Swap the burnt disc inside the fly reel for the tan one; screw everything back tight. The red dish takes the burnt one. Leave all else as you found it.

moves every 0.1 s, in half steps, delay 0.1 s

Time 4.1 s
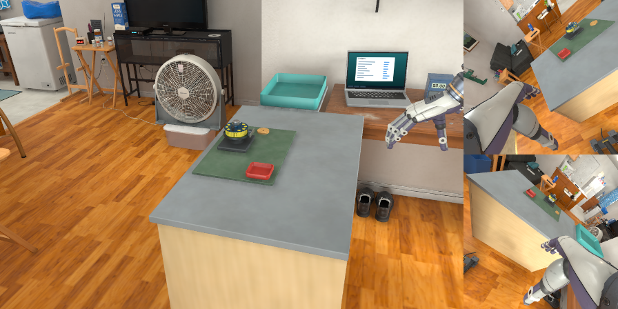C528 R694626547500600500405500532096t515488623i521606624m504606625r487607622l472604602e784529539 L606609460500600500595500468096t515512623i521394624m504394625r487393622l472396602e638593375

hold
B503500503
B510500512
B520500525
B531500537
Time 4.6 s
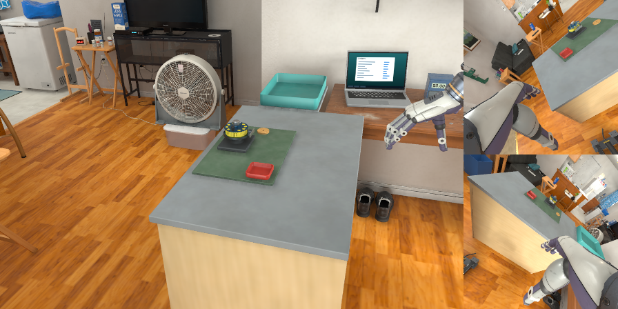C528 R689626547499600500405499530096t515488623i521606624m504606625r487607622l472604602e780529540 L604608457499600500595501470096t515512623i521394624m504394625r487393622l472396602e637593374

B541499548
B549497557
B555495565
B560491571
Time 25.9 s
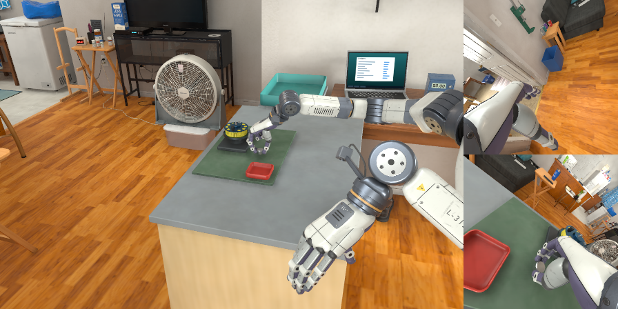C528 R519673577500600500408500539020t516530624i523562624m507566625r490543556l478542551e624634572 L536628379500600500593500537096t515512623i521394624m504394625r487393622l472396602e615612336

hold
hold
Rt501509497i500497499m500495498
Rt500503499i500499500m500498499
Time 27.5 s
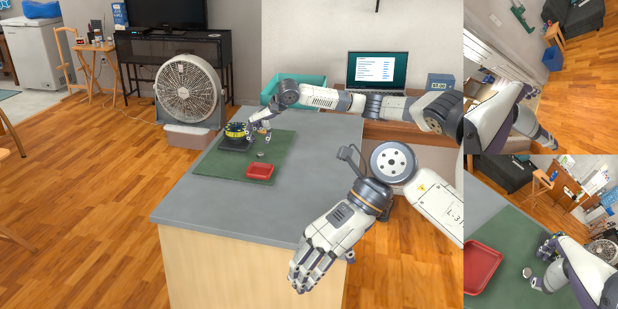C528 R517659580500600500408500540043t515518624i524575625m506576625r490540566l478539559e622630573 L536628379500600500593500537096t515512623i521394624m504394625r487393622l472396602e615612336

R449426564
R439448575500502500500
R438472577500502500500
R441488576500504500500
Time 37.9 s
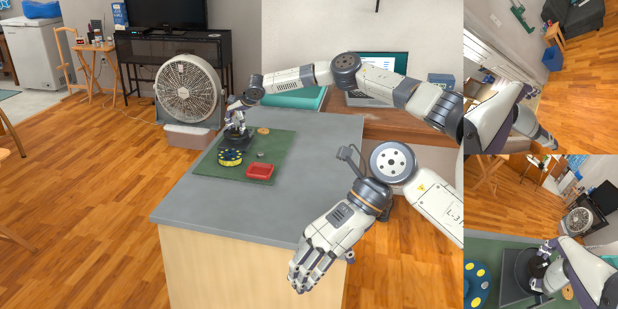C528 R497662606500600500437500577047t515516624i524578625m506578625r490540565l479539559e589594561 L536628379500600500593500537096t515512623i521394624m504394625r487393622l472396602e615612336

R500460500t500512498i500494499m500493498r500500497l501501497
R500450500m500493499r500500497
R501448497l500500498
R502448490503502501500t501511499r500500497l500500498
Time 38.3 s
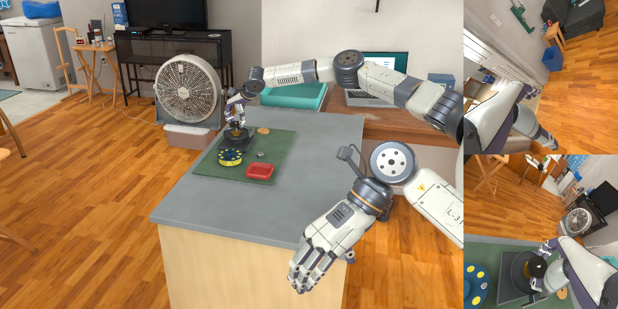C528 R497654606500600500437500577045t515517624i524577625m506577625r491540561l479540556e591592562 L536628379500600500593500537096t515512623i521394624m504394625r487393622l472396602e615612336

R508456479502504499500e526498515
R519476453500506500500r499501497l500501498
R527500427500506500500
R531520410500508500500l500501498
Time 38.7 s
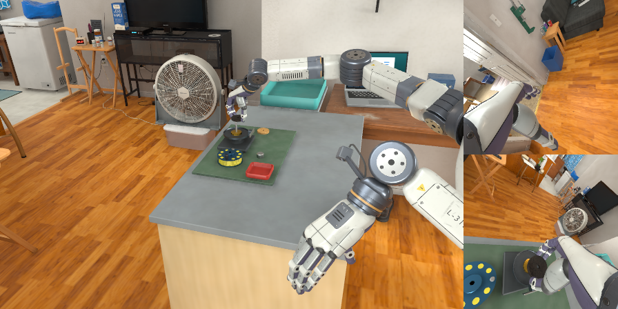C528 R500647599500600500439499579046t515516624i524577625m506577625r490541558l479540553e596592566 L536628379500600500593500537096t515512623i521394624m504394625r487393622l472396602e615612336

R533532405499508498500
R532540403499508498500r500501499l500501498
R534542402499510498500
R536542402497510499500
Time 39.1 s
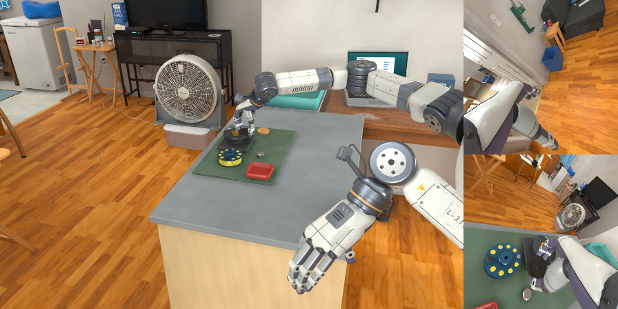C528 R506654578500600501444499583046t515516624i524577625m506577625r490541557l478542551e603601570 L536628379500600500593500537096t515512623i521394624m504394625r487393622l472396602e615612336

R535542404498508501500r500501499
R534542407499508498500
R532538412499508498500
R526532425499508498500e477464486
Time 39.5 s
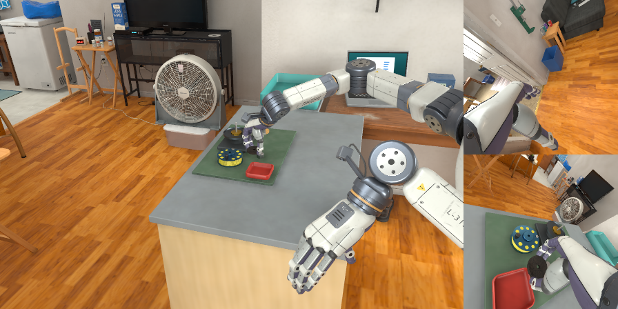C528 R514662558500600501450499587046t515516624i524577625m506577625r490542556l478542551e603601570 L536628379500600500593500537096t515512623i521394624m504394625r487393622l472396602e615612336

R521524443499506498500e476474484
R511514469e484482489
Re497492497
hold
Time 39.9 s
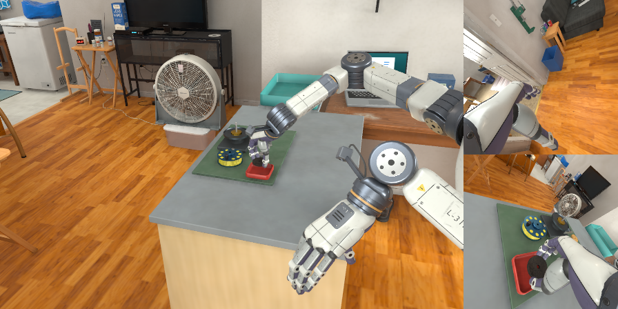C528 R517666548500600501453499588046t515516624i524577625m506577625r490542556l478542551e598595567 L536628379500600500593500537096t515512623i521394624m504394625r487393622l472396602e615612336

hold
R500500500
hold
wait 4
R502522495498502501500
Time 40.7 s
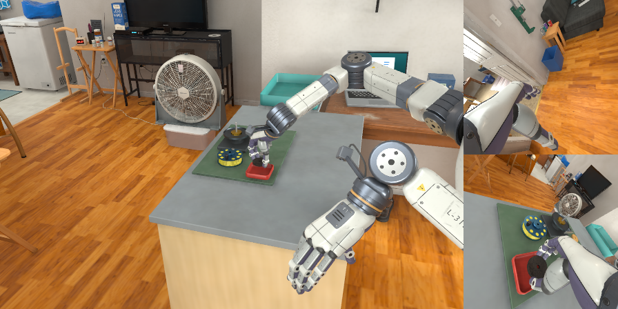C528 R517666548500600501453500588046t515516624i524577625m506577625r490542556l478542551e598595567 L536628379500600500593500537096t515512623i521394624m504394625r487393622l472396602e615612336

R502542490498504501500
R500544491
R498532496
R500518500
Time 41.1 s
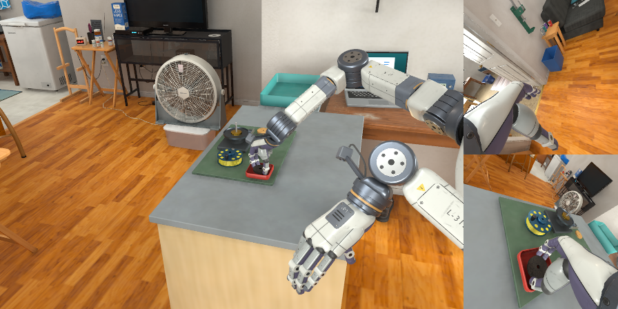C528 R517674546500600500454500589046t515516624i524577625m506577625r490542556l478542551e595593565 L536628379500600500593500537096t515512623i521394624m504394625r487393622l472396602e615612336

hold
hold
hold
R500498500t501509499i499496500m500496499
Rt500503500i500499500m500498500
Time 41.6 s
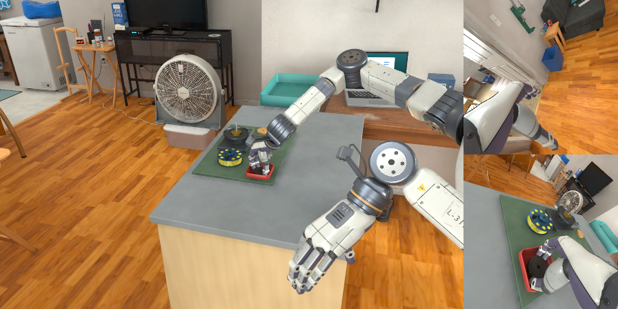C528 R518675546500600500454500589046t515516624i524577625m506577625r490542556l478542551e594592564 L536628379500600500593500537096t515512623i521394624m504394625r487393622l472396602e615612336

R500498500t500499500i500501500m500501500
Rt500497500i500503500m500503500
Rt500496500i500504500m500504500
hold
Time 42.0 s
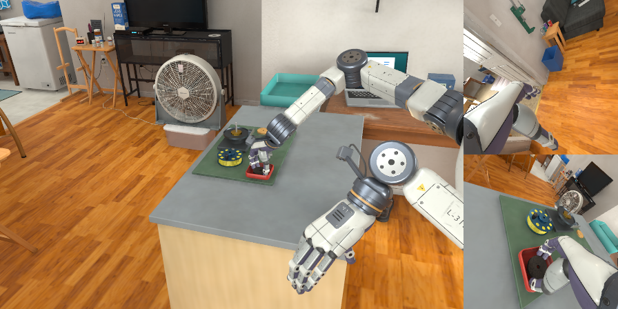C528 R518675546500600500454500589050t515514625i524579625m506579626r490542556l478542551e594592564 L536628379500600500593500537096t515512623i521394624m504394625r487393622l472396602e615612336

Rm500502500r500499502l500499502
R500498500r500499504l500499503
R500482500r500497505l501498506
R501460502r500499506l500499504
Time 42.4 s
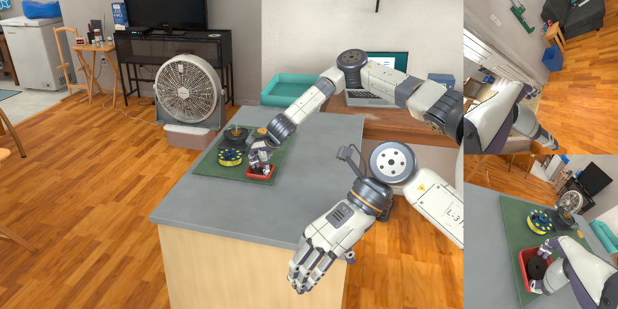C528 R517674546500600500454500589055t515512625i524581625m506582626r490541559l478541553e594592564 L536628379500600500593500537096t515512623i521394624m504394625r487393622l472396602e615612336

R503440512
R504426529r500501503l500500502
R505432557r500500502
R505446583r500500502e552608525
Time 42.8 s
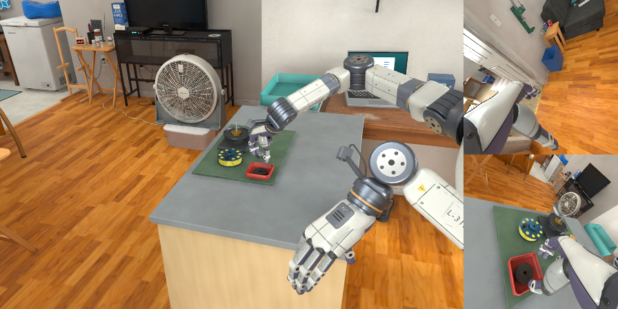C528 R518661551500600500454500589055t515511625i524581625m506582626r490541564l478540557e600597569 L536628379500600500593500537096t515512623i521394624m504394625r487393622l472396602e615612336

R508468599r500500502l500500502e545606513
R510482609e539586505
R511492611r500500501l501500501e534558503
R511496611l501499501
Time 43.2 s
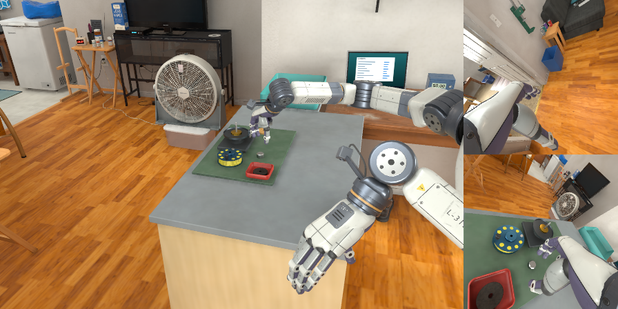C528 R520654572500600499454501589055t515511625i524581625m506582626r490540566l478540559e610618572 L536628379500600500593500537096t515512623i521394624m504394625r487393622l472396602e615612336

R511500611
R510500609
R508500610
R508500608
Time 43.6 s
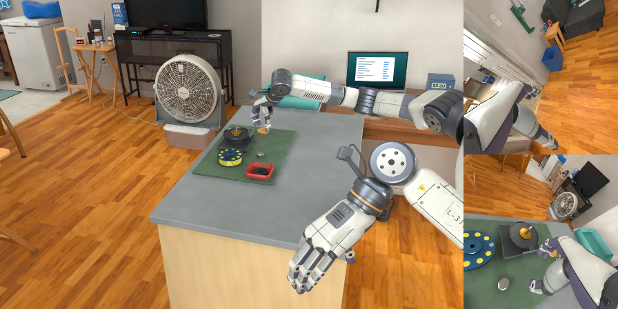C528 R522654596500600499454501589055t515511625i524581625m506582626r490540566l479539560e614625572 L536628379500600500593500537096t515512623i521394624m504394625r487393622l472396602e615612336

R509500607
R509498607e493478503
R508498608e488466503
R507500602
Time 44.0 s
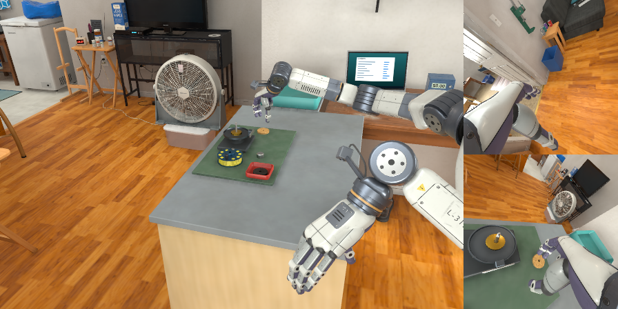C528 R524654619500600499454501589055t515511625i524581625m506582626r490540566l479539560e614624572 L536628379500600500593500537096t515512623i521394624m504394625r487393622l472396602e615612336

R505508581
R501512556
R500510530
hold
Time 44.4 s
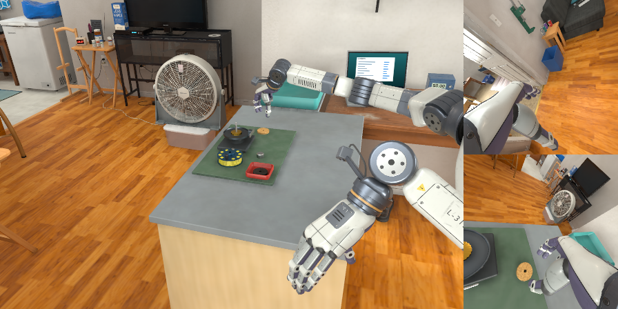C528 R525656634500600499454501589055t515511625i524581625m506582626r490540566l479539560e609616572 L536628379500600500593500537096t515512623i521394624m504394625r487393622l472396602e615612336

R499500503
hold
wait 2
Rt500499500i499503501m500497499
Rt500492501i497510502m499483491
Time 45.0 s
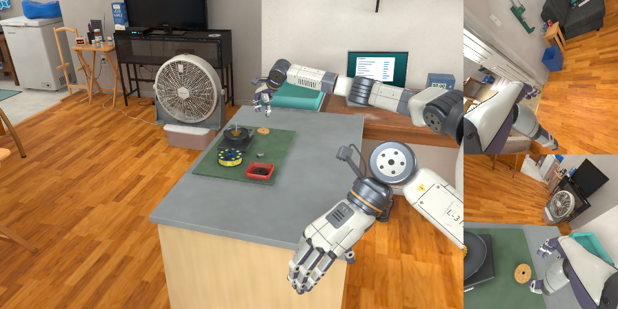C528 R525656635500600500454500589055t515511625i524581625m506582626r490540566l479539560e609615572 L536628379500600500593500537096t515512623i521394624m504394625r487393622l472396602e615612336

Rt500484500i495516500m499467474
Rt500479499i494517499m500466457
Rt500484498i494514497m501479463
Ri496509498m501493475
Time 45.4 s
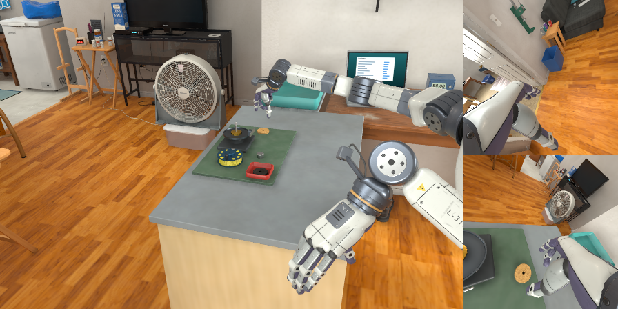C528 R525656635500600500454500589061t515497625i520597626m505550601r490540566l479539560e609615572 L536628379500600500593500537096t515512623i521394624m504394625r487393622l472396602e615612336

hold
Rm500500495
Rt500502501i499497501
R502508499t500514501i499488501
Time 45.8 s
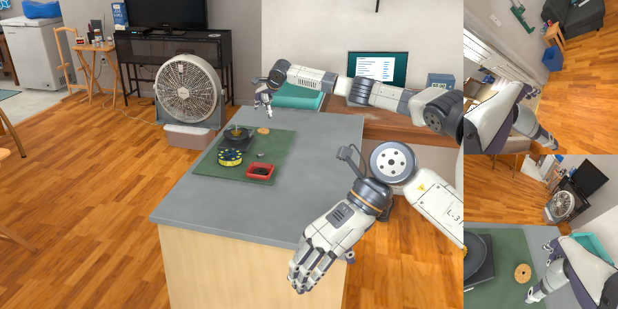C528 R525656635500600500454500589071t515488623i516604624m506543576r490540566l479539560e609615572 L536628379500600500593500537096t515512623i521394624m504394625r487393622l472396602e615612336

R504516498
R504526498t500512500i500488498
R501528497t500507496i500490491
R499530498t500505495i500494493
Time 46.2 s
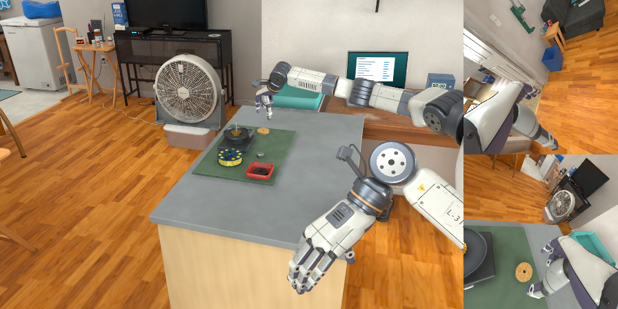C528 R526659635500600500454500589050t515502624i515591625m506543575r490540566l479539560e609617572 L536628379500600500593500537096t515512623i521394624m504394625r487393622l472396602e615612336

R500530500t500504493i500497493
R500530500t500503494
R500530500t500502498i500499500
R500530500t500501498i500501500
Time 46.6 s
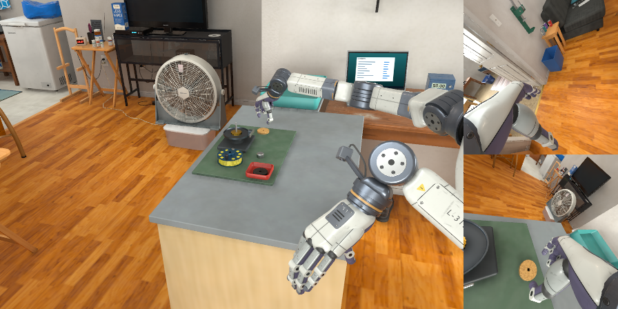C528 R526666634500600500454500589041t515508618i515584616m506543575r490540566l479539560e610619572 L536628379500600500593500537096t515512623i521394624m504394625r487393622l472396602e615612336

R500530500t499500499i500501500
R500530500t500500498i500500499
R500530500
R500528500
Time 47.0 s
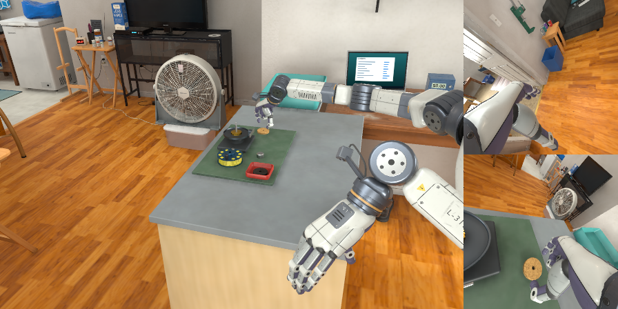C528 R526672634500600500454500589040t515509616i515585616m506543575r490540566l479539560e609621571 L536628379500600500593500537096t515512623i521394624m504394625r487393622l472396602e615612336

R498522501e497502497
R500518500e499500498
R500512500t500502498i500497496
R500510500t501511492i501490493
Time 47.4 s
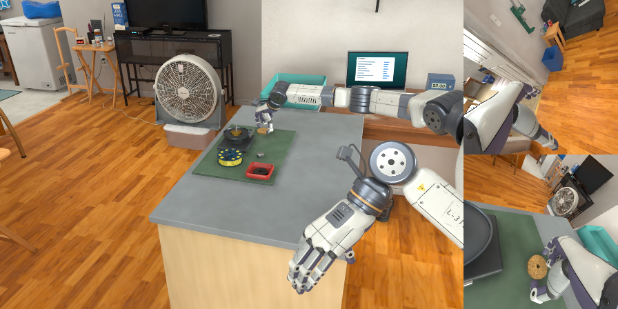C528 R526678634500600500454500589039t515509615i515584616m506543575r490540566l479539560e609622571 L536628379500600500593500537096t515512623i521394624m504394625r487393622l472396602e615612336

R500508500t500504500i500497500m500500498r500500499l500500499
R500506500t500499498i500500498m500500499r499500500l500501500
R500508500t500498499i500503500
R500508500t500501499i501498497r500500499l500500499
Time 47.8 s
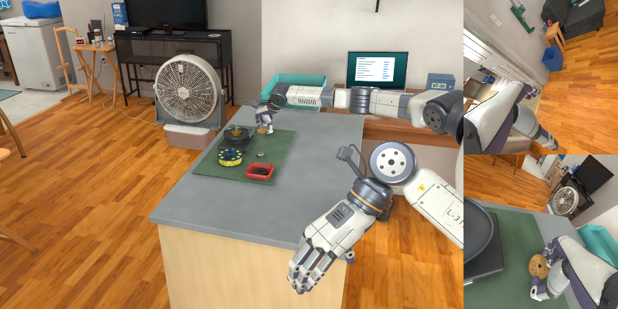C528 R526679634500600500454500589032t515515613i515579613m506543573r490540566l479539559e609623570 L536628379500600500593500537096t515512623i521394624m504394625r487393622l472396602e615612336

R500506500t500504500i501496499m500500497r500500497l500500497
Rt500504500i500496498
R501504502i500497499m500500497r500500497l501501497
Rm500500497r500500497l501501498
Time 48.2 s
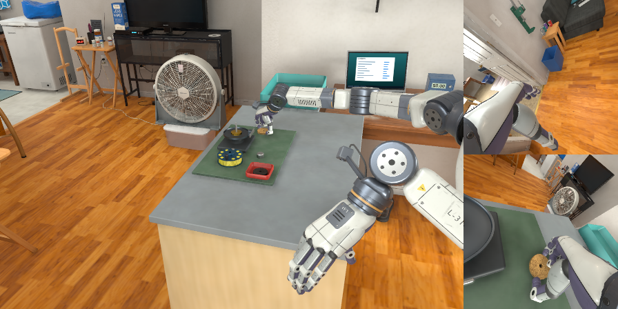C528 R526680634500600500454500589031t515515611i516578611m506543571r490540564l478540557e608623570 L536628379500600500593500537096t515512623i521394624m504394625r487393622l472396602e615612336

Rm500500497l501501498
Rm500500497r500500497l500500498
Rm500500497l500500498
Rm500500497r500501497l500500498
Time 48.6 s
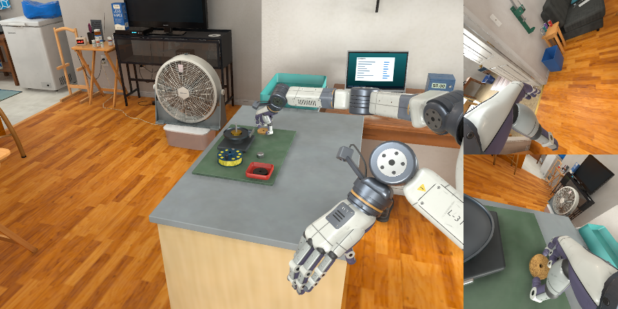C528 R526680634500600500454500589031t515515610i516578610m506543568r490540560l479540554e608623570 L536628379500600500593500537096t515512623i521394624m504394625r487393622l472396602e615612336

R501496502m500501498l500501498
R500488500m500501498
R497470499t500503499r500501499
R497450497r500502499
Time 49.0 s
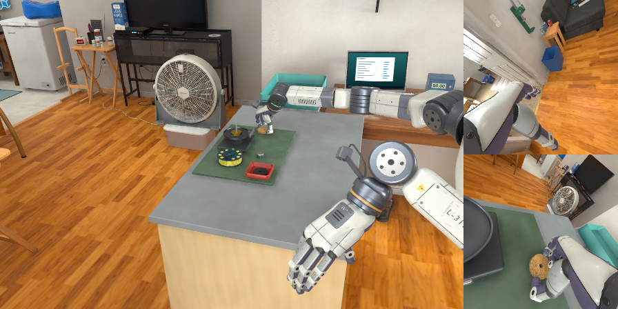C528 R526679634500600500455500589031t515515611i516578610m506544565r490541558l478541552e609623571 L536628380500600500593500537096t515512623i521394624m504394625r487393622l472396602e615612336

R485428485
R470416472
R451414454e480432500
R441424440e467394495
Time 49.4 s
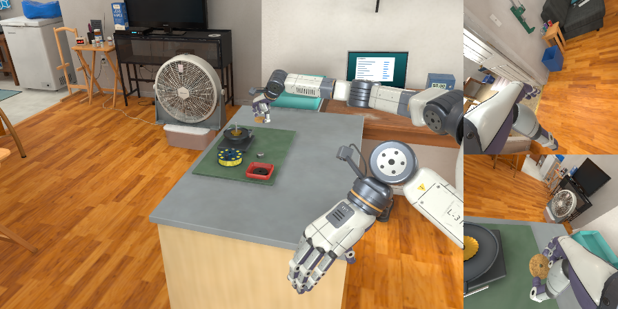C528 R521663630500600500455500589031t515515610i516578610m506545564r490543557l478541552e608617571 L536628379500600500593500537096t515512623i521394624m504394625r487393622l472396602e615612336

R435438435e451372478
R431450432
R426468425
R428484431
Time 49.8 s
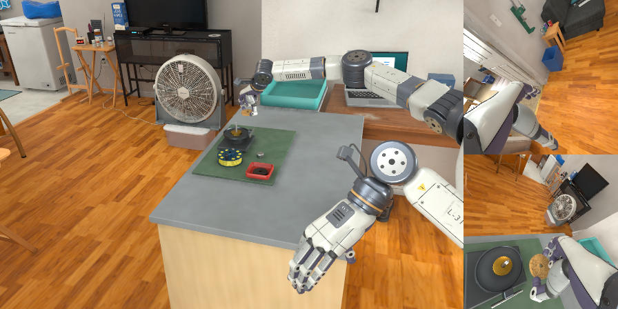C528 R507650616500600500455500589031t515515610i516578610m506545564r490543557l478541552e598594567 L536628379500600500593500537096t515512623i521394624m504394625r487393622l472396602e615612336

R445506448
R469526470
R488524488
R497510497
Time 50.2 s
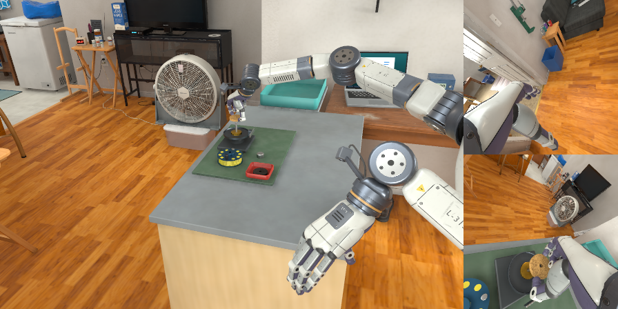C528 R497653606500600500454500589031t515515610i516578610m506545564r490543557l478541552e587589558 L536628379500600500593500537096t515512623i521394624m504394625r487393622l472396602e615612336

hold
hold
hold
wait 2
R501508502
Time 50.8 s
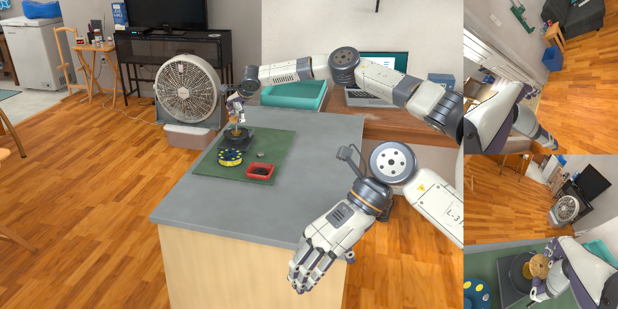C528 R497653606500600500454500589031t515515610i516578610m506545564r490543557l478541552e586589558 L536628379500600500593500537096t515512623i521394624m504394625r487393622l472396602e615612336

R503514503
R503518501
R500518500
R500516500
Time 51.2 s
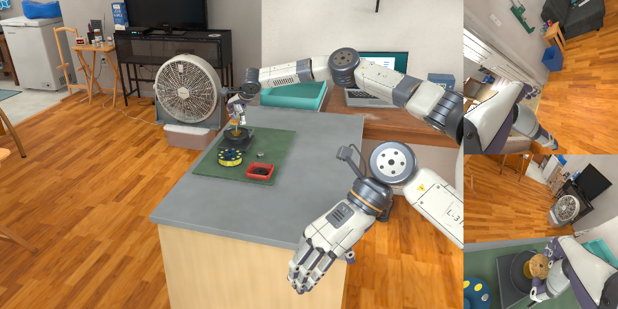C528 R497656606500600500454500589031t515515610i516578610m506545564r490543557l478541552e586590558 L536628379500600500593500537096t515512623i521394624m504394625r487393622l472396602e615612336

R500518500
R500526500
R500534500
R500534500
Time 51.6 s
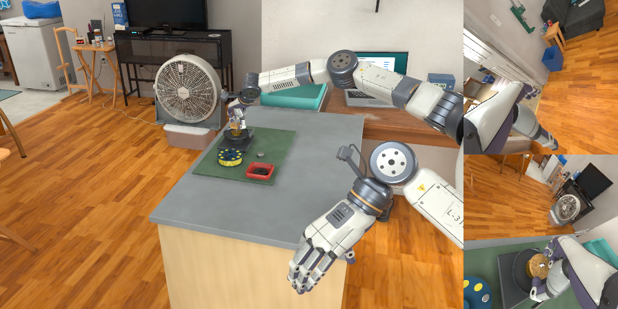C528 R497661606500600500454500589031t515515610i516578610m506545564r490543557l478541552e585591558 L536628379500600500593500537096t515512623i521394624m504394625r487393622l472396602e615612336

R500528500
R500516500
hold
hold
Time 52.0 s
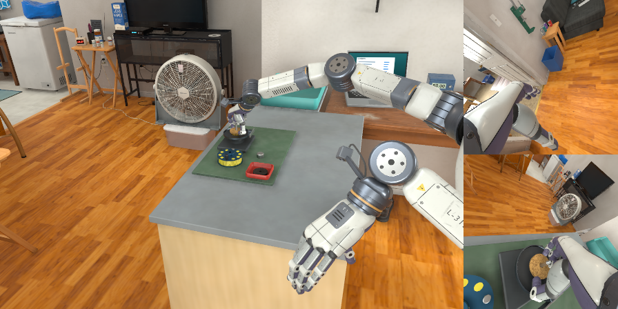C528 R497666606500600500454500589031t515515610i516578610m506545564r490543557l478541552e584594557 L536628379500600500593500537096t515512623i521394624m504394625r487393622l472396602e615612336

Rt499502500
hold
R500500500t500501500i500499500
R500498500t500499502i500501502
R500496500t500498504i500503505
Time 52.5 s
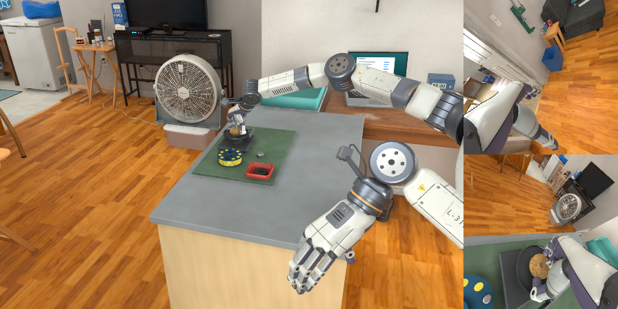C528 R497666606500600500454500589031t515515610i515578610m506545564r490543557l478541552e584594557 L536628379500600500593500537096t515512623i521394624m504394625r487393622l472396602e615612336

R500494500t499497505i500503505
Rt501498504i500502504
Rt501499502
hold
hold
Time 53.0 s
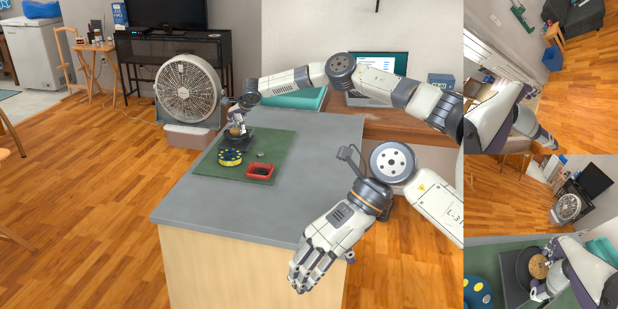C528 R497665606500600500454500589036t516512616i515582616m506545564r490543557l478541552e584593557 L536628379500600500593500537096t515512623i521394624m504394625r487393622l472396602e615612336

R500476500
R500454500
R500442500t500499500i500501500m500500502r500499501l500499501
R500446496502498499500t500498500m500499505r500498503l501498503
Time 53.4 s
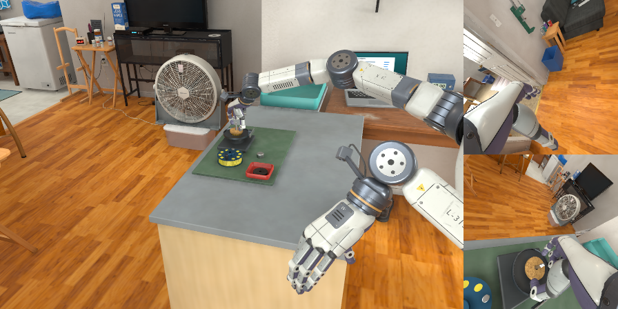C528 R497659606500600500454500589036t516512616i515582616m506545564r490543557l478541552e585591558 L536628379500600500593500537096t515512623i521394624m504394625r487393622l472396602e615612336

R496454482502490499500i500502500m500499507r500499503l500499503
R494466466500480500500m500499507r500497504l501498503
R489480446500468500500t500498500m500500505r500499506l500499505
R489494429500462500500e528492518
